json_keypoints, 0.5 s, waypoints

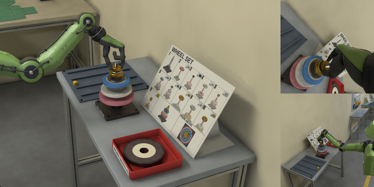R 641 -485 204, -12 -28 -95, 92 -39 0, 17, tips 14 24 124, 15 69 125, 7 44 69, -10 40 61. Base. Camera -303 -1609 930, 60 62 -50, 73 -69 2
{"arm": {"points": [655.1, -451.7, 318.3, 623.6, -478.1, 204.1, 658.1, -492.7, 204.1], "thumb": [13.9, 24.1, 124.1], "index": [15.1, 69.4, 125.1], "middle": [6.7, 43.7, 68.6], "ring": [-9.8, 40.4, 60.5]}, "base": [0.0, 0.0, 0.000]}

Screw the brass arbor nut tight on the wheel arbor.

{"arm": {"points": [647.8, -477.6, 323.8, 631.7, -480.1, 204.4, 648.4, -494.2, 204.5], "thumb": [21.1, 68.3, 103.1], "index": [22.8, 25.6, 102.6], "middle": [6.7, 43.8, 63.8], "ring": [-9.8, 41.5, 56.8]}, "base": [0.0, 0.0, 0.001]}
